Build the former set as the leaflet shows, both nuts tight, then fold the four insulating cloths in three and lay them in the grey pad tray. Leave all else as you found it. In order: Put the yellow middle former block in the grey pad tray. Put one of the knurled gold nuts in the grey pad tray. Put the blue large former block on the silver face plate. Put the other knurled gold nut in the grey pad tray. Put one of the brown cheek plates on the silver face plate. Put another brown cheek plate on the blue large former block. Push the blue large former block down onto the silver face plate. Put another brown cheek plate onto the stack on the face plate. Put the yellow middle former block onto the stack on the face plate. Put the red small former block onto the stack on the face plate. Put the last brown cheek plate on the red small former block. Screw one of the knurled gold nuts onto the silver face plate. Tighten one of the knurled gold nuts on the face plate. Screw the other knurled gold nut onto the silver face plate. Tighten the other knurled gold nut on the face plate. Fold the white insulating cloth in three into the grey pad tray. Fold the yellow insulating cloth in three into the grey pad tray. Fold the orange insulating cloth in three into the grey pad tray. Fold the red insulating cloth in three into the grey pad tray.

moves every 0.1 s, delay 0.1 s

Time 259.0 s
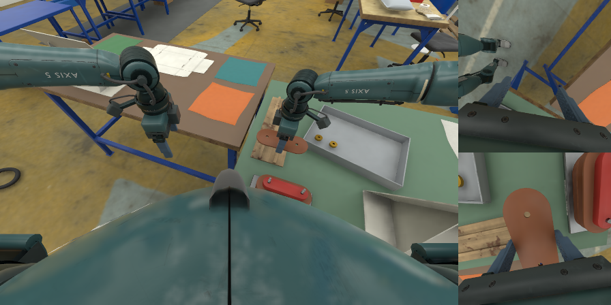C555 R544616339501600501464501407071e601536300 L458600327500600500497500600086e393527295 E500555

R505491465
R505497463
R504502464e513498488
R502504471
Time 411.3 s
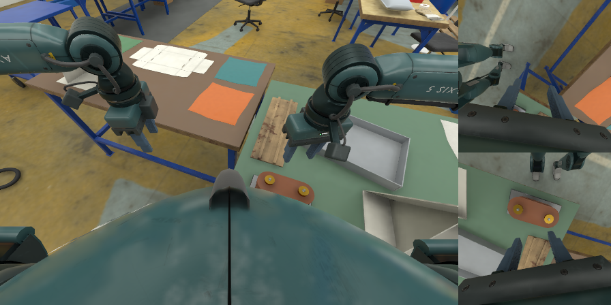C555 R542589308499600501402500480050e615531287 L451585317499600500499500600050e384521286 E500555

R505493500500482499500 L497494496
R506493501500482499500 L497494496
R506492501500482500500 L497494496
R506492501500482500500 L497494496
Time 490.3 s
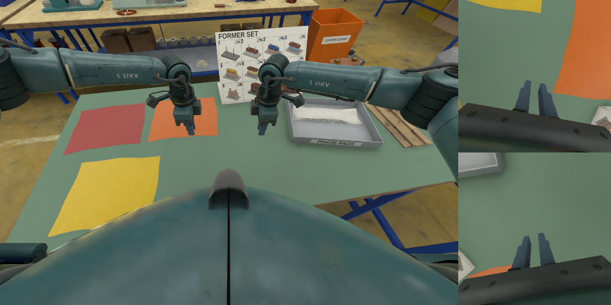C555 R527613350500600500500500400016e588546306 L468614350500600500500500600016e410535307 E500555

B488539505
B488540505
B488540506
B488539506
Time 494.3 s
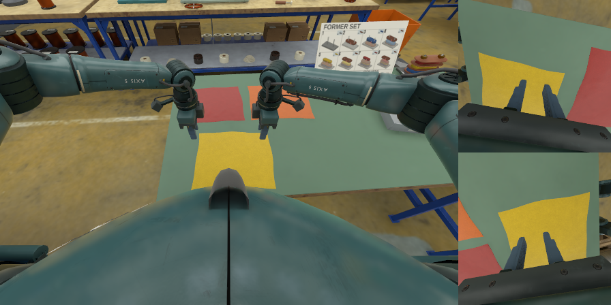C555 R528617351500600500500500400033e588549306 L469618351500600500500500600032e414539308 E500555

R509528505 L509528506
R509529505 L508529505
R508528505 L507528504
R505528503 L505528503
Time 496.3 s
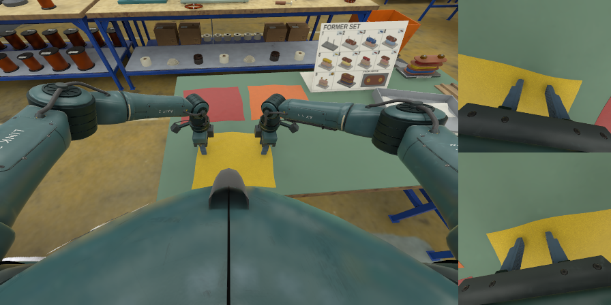C555 R534644355500600500500500400041e583562305 L475645355500600500500500600042e426555310 E500555

L500503501500500500497
R500503500500500500497
L500503500500500500497
R500503501500500500497
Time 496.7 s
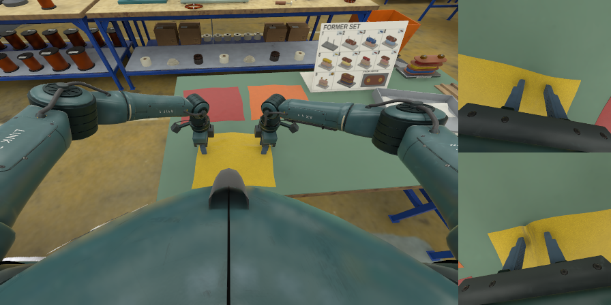C555 R534644355500600500500500400036e583562305 L475645355500600500501500600034e426555310 E500555

L499503500500500499497
R501503500500501500497
L499503501500500500497
R501503500500500499497
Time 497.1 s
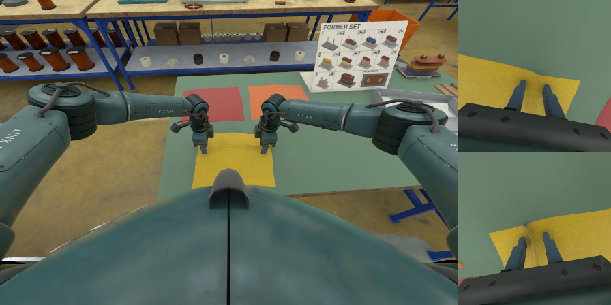C555 R534644355500600500499500400031e583562305 L475645355500600500501500600029e426555310 E500555

L499503501500500500497
R500503501500500500497
L499503500500499500497
R500503501500500500497
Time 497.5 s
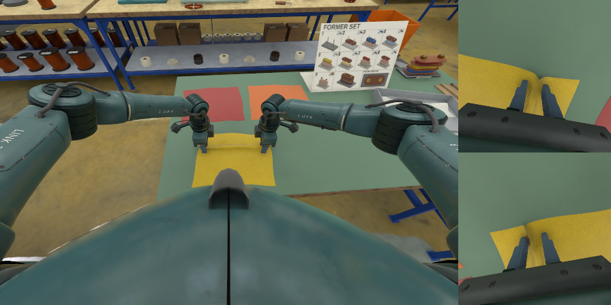C555 R534644355500600500500500400026e583562305 L475645355500600500501500600024e426555310 E500555

L500503500500500500497
R501503500500500500497
L500503500500500500497
R501503500500500500497
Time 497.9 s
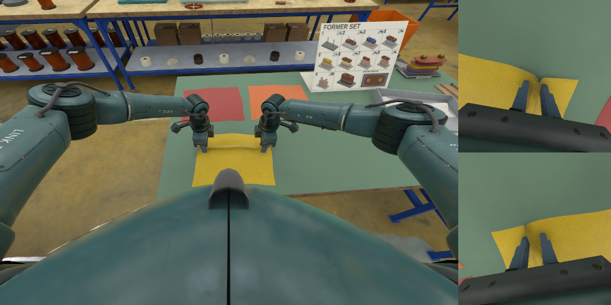C555 R534644355500600500500500400021e583562305 L475645355500600500500500600022e426555310 E500555

L499503500500500500497
R501503501500501500497
L499503501500500500497
R501503500500500499497
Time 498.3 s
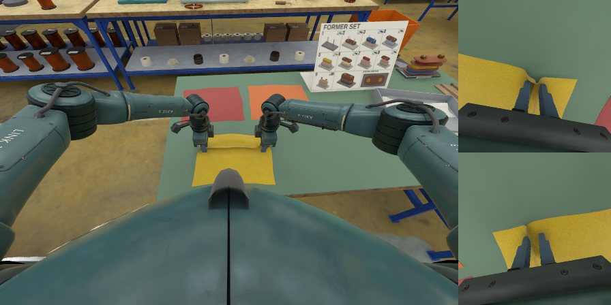C555 R534644355499600500500500400016e583562305 L475645355500600501500499600014e426555310 E500555

L499503500500500500497
R501503501500500500497
L499503500499500500497
R501503500500500500497
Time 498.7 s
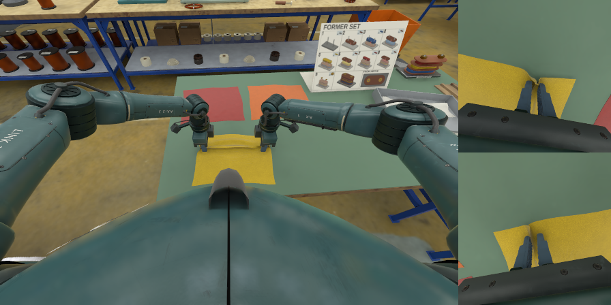C555 R534644355500600500500500400011e583562305 L475645355500600501501499600009e426555310 E500555

L499503500500500500497
R501503500500501499497
hold
R501503501500500500500
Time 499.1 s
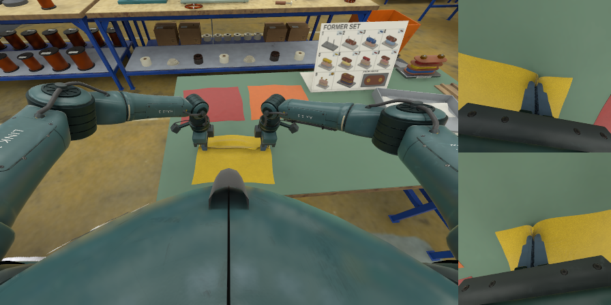C555 R534644354500600500499500400002e583562305 L475645355501600501501499600003e426555310 E500555

hold
hold
R501497500500500500497 L499497499499500501497
R501490499 L499490498
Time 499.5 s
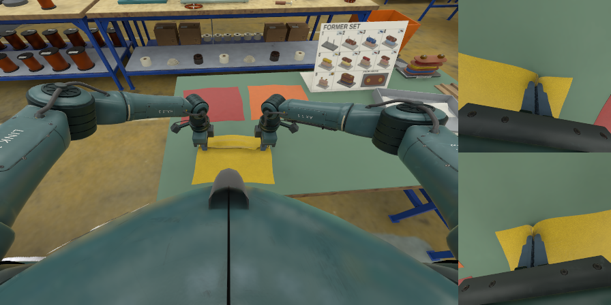C555 R534644354500600500500500400002e583562305 L475645355500600501501499600003e426555310 E500555

R500481497502501500500 L499481497501499500500
R500476494503501499504 L500476494503499500504
R500475493503500499500 L500475493504500500500
R501476493503500500500 L499476492503500500500
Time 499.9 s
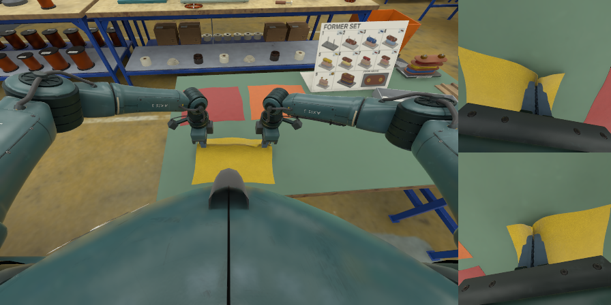C555 R534636352500600503499503400002e587558304 L475637353500600503500497600002e422550310 E500555

R500476493503500501500 L499476492503500500500e487480498
R500475492503500500500 L500475493503500500500
R500475493503500500500 L500475493503500500500
R500476495503500500500 L500476494503500500500
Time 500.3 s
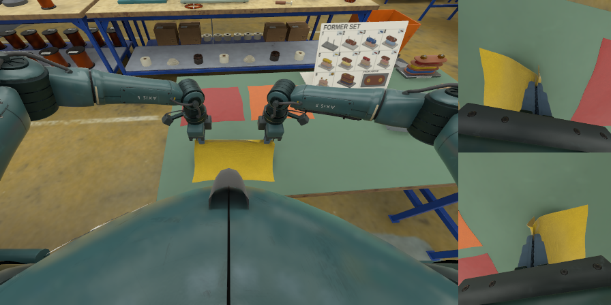C555 R534625349500600508499508400002e593552303 L475626349500600508500492600002e416542309 E500555

R500475497504500500500 L500476497504500500500
R500474499505500500500 L499475499504500501500
R500475500504500500500 L500474500505500501500
R500475501504500500500 L500474501505500500500
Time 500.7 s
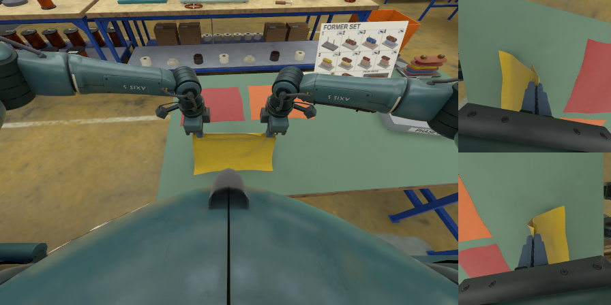C555 R534614348500599515500515401002e598547301 L475615348500599514500486599002e412535308 E500555

R500474502505500500500 L500474502505500500500
R500474503505500499500 L500474502505500500500
R500475502505500499500 L499474502505500500500
R500474502505500500500 L499475502505500500500e496485496
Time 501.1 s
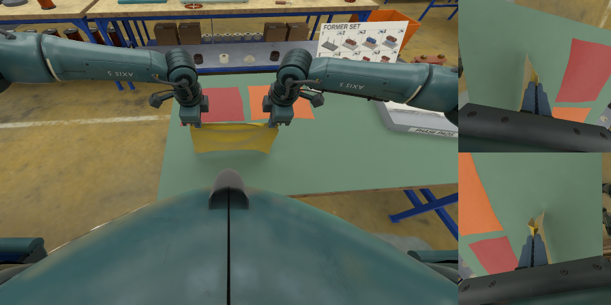C555 R534602349500598522500522402002e600542300 L474603349500597522500478597002e410529306 E500555

R500473503505500500500e504485498 L500474502505500500500e498482496
R500475502505500500500 L500475502505500500500e498485496
R500481501504500500500 L500481502504500500500
R500486501503500500500 L500486501
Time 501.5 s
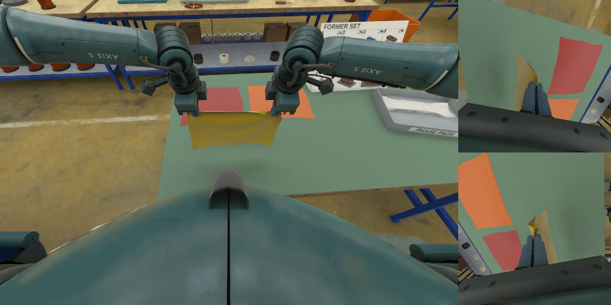C555 R534592349500596529500529404002e601536300 L474593350500596529500471596002e408522304 E500555

R500493501 L500493501
hold
L500501500501500501500
hold
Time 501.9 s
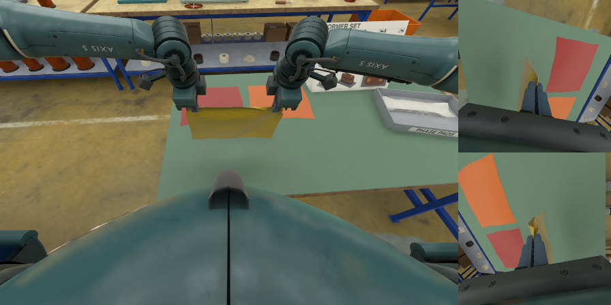C555 R534588350500595531500531405002e602534299 L475589350500595531500469595002e407520304 E500555

L500500500500500500500
hold
hold
hold
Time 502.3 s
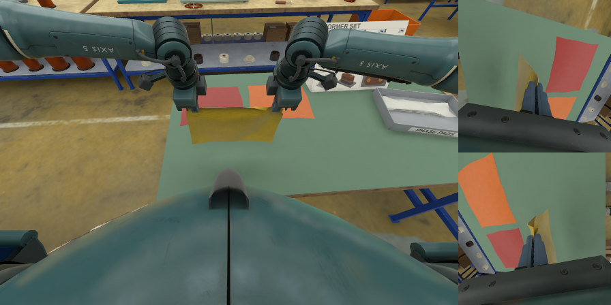C555 R534588350500595531500531405002e602534299 L475589350500595531500469595002e407520304 E500555

hold
hold
hold
hold
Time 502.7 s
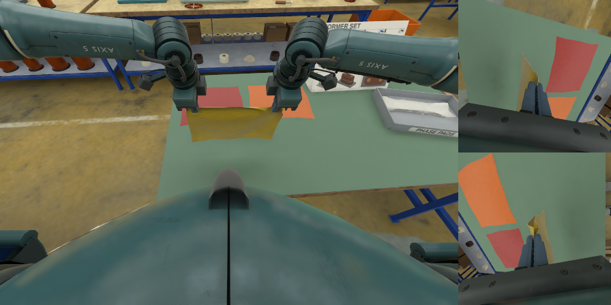C555 R534588350500595531500531405002e602534299 L475589350500595531500469595002e407520304 E500555

B500498500
B501495500
B501492500
B502489500
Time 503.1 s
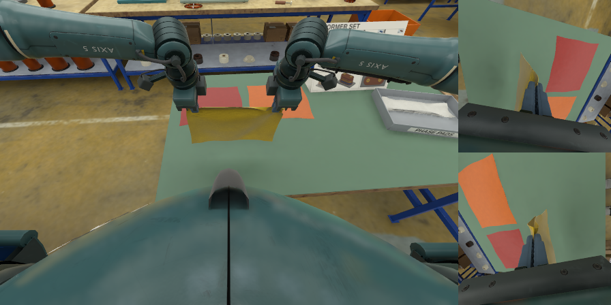C555 R534588350500595531500531405002e602534299 L475589350500595531500469595002e407520304 E500555

B502487501
B502484501
B503481500
B503478500
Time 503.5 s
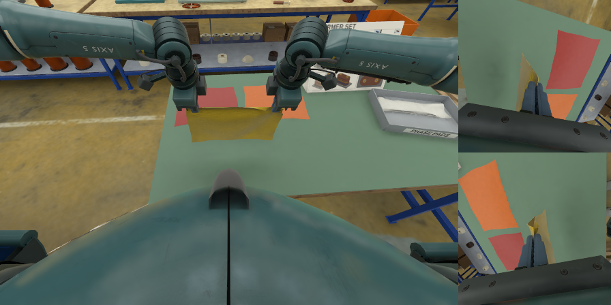C555 R534588350500595531500531405002e601534299 L475589350500595531500469595002e407520304 E500555

B503476501
B504474501
B504472501
B505469501
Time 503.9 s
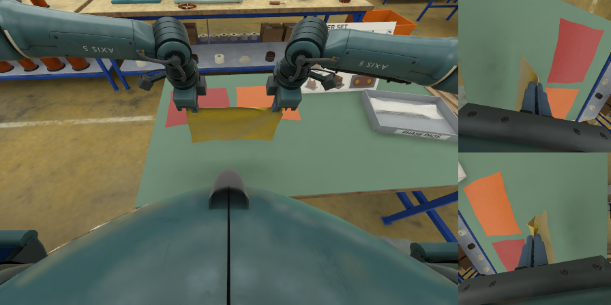C555 R534588350500595531500531405002e602534299 L475589350500595531500469595002e408520304 E500555

B505467501
B505466501
B505465501
B505464501
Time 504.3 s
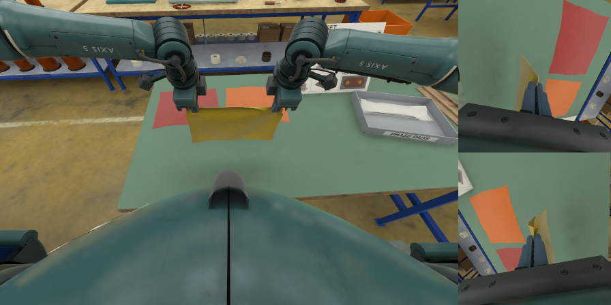C555 R534588350500595531500531405002e600534299 L475589350500595531500469595002e405520303 E500555

B505463501
B506462501
B506461501
B506461501
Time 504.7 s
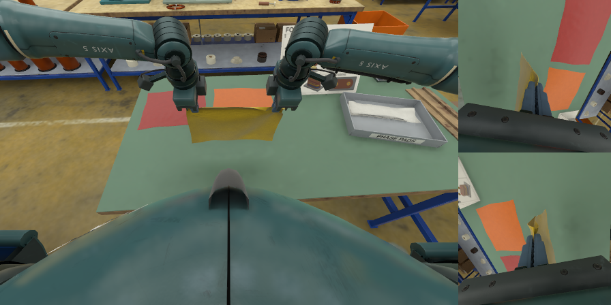C555 R534588350500595531500531405002e602534299 L475589350500595531500469595002e407520304 E500555

B506461501
B505462501
B505463501
B505463501
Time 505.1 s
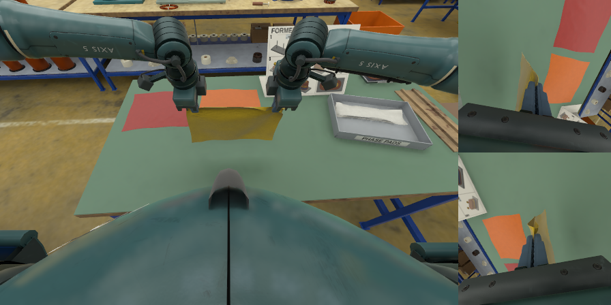C555 R534588350500595531500531405002e600534299 L475589350500595531500469595002e405520303 E500555

B506464502
B505465502
B505466501
B505468500
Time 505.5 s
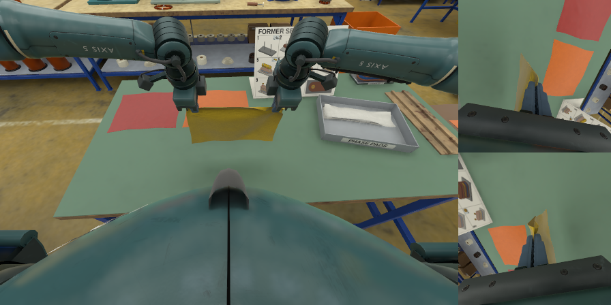C555 R534588350500595531500531405002e600534299 L475589350500595531500469595002e406520303 E500555

B505470501
B504472501
B503473501
B503476501
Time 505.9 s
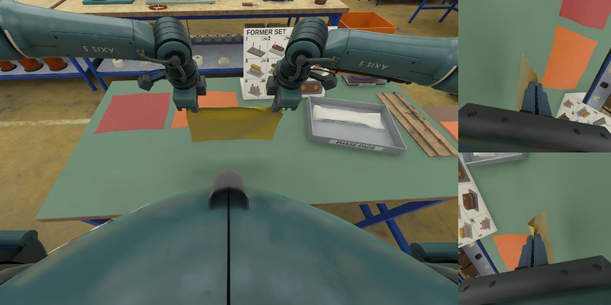C555 R534588350500595531500531405002e600534299 L475589350500595531500469595002e406520303 E500555

B503479501
B503482500
B503485500
B502487500
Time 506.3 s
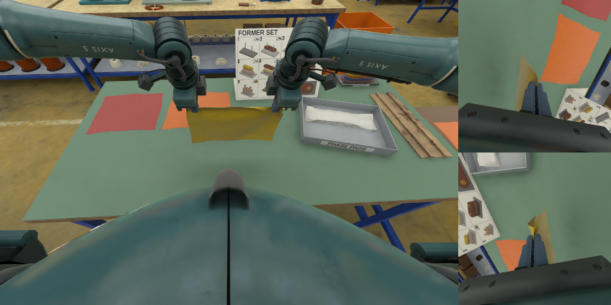C555 R534588350500595531500531405002e602534299 L475589350500595531500469595002e407520304 E500555

B501489500
B501493500
B501496500
hold
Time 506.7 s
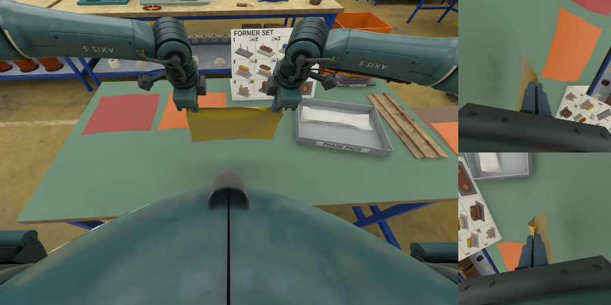C555 R534588350500595531500531405002e601534299 L474589350500595531500469595002e407520304 E500555

B501497500
B502494499
B503490497
B504487495
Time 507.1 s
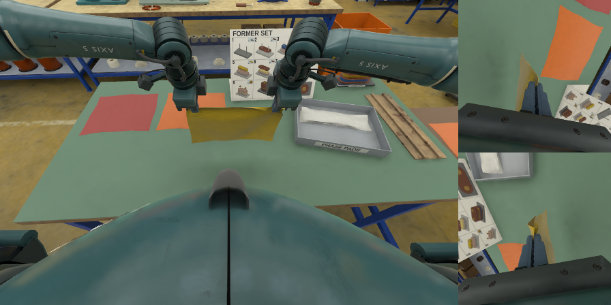C555 R534588350500595531500531405002e601534299 L475589350500595531500469595002e407520304 E500555

B506483494
B507480494
B508477493
B509474492
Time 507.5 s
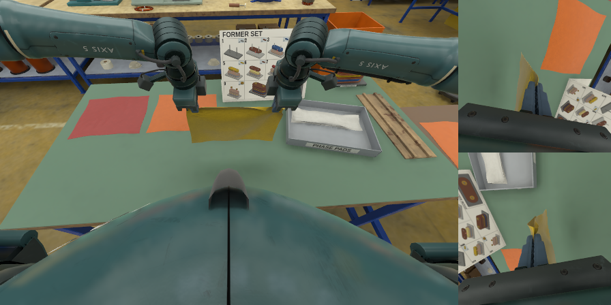C555 R534588350500595531500531405002e602534299 L475589350500595531500469595002e408520304 E500555

B510472491
B511469490
B511468489
B512466489
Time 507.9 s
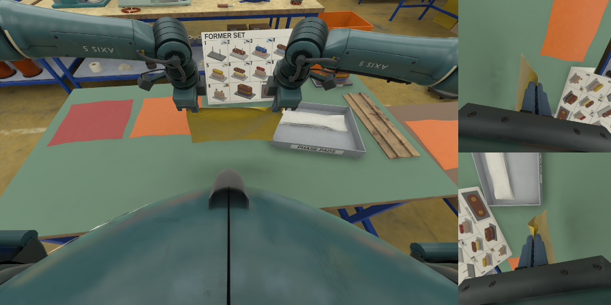C555 R534588350500595531500531405002e600534299 L475589350500595531500469595002e405520303 E500555

B512464489
B513463488
B513462487
B513462487
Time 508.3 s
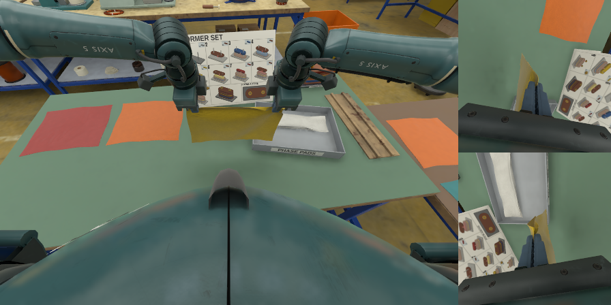C555 R534588350500595531500531405002e599534299 L475589350500595531500469595002e405520303 E500555

B513462488
B513462488
B513463488
B512464488
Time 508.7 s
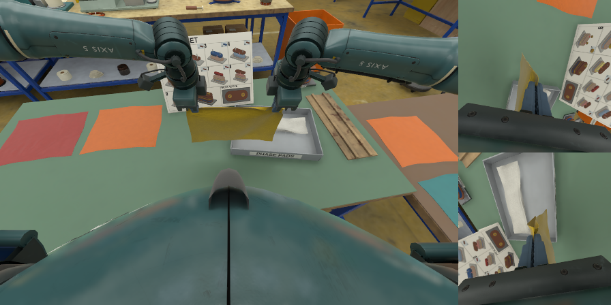C555 R534588350500595531500531405002e599534299 L475589350500595531500469595002e405520303 E500555

B512465489
B511467490
B511469490
B510471490
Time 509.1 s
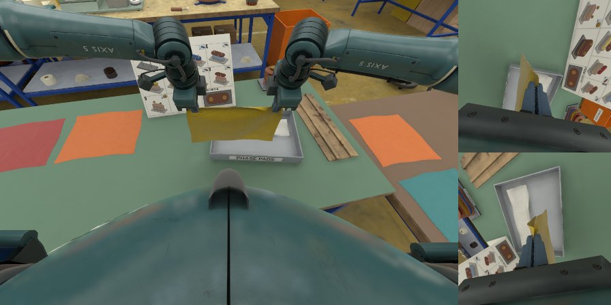C555 R534588350500595531500531405002e602534299 L475589350500595531500469595002e407520304 E500555

R500500500 B509474491
B508477493
B507480494
B506483495
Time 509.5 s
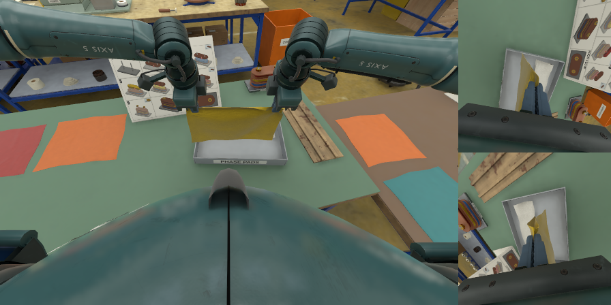C555 R534588350500595531500531405002e600534299 L474589350500595531500469595002e406520303 E500555

B505486495
B504490496
B502494498
B501497500
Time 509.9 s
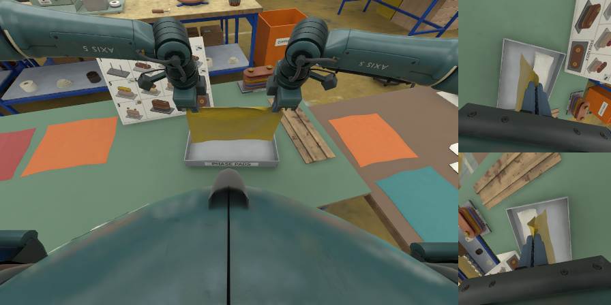C555 R534588350500595531500531405002e601534299 L474589350500595531500469595002e407520303 E500555

hold
hold
hold
hold
